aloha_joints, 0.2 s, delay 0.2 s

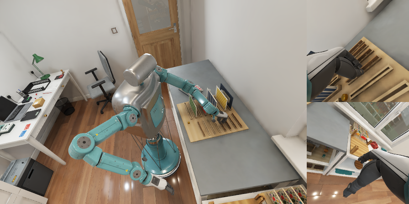R joints 29 121 -63 130 44 -14 61, 323 -467 163, 0 0 -100, 100 0 0, 96, tips 15 -12 123, 21 106 124, 4 106 125. L joints 56 20 -65 78 16 -84 82, 587 165 34, 0 0 -100, -86 -51 0, 0, tips 15 -39 124, 21 -54 125, 4 -55 126. Torso joints 328. Base. Camera 549 -661 1076, -40 61 -68, 91 37 -20
[0.985, 0.355, -1.137, 1.360, 0.271, -1.460, 1.435, 0.00, 0.015, -0.039, 0.124, 0.021, -0.054, 0.125, 0.004, -0.055, 0.126, 0.512, 2.106, -1.096, 2.272, 0.768, -0.241, 1.057, 1.00, 0.015, -0.012, 0.123, 0.021, 0.106, 0.124, 0.004, 0.106, 0.125, 0.328, 0.000, 0.000, 0.000]

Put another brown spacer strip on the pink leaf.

[1.017, 0.429, -1.062, 1.524, 0.365, -1.553, 1.451, 0.00, 0.016, -0.046, 0.122, 0.020, -0.048, 0.123, 0.004, -0.051, 0.124, 0.513, 2.106, -1.096, 2.274, 0.767, -0.242, 1.057, 1.00, 0.015, -0.012, 0.123, 0.021, 0.106, 0.124, 0.004, 0.106, 0.125, 0.328, 0.000, 0.000, 0.000]
